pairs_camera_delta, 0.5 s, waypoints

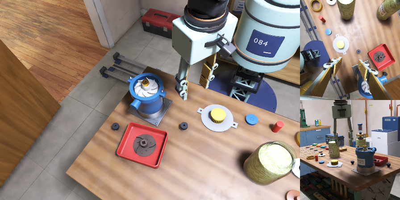R 138 -42 623, 9 55 83, -87 45 -21, 70. Camera 1481, -11 -55 -83

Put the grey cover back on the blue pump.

position x=+99 y=+55 z=+40 rotation rx=-3.0 ry=-13.3 rz=-22.2
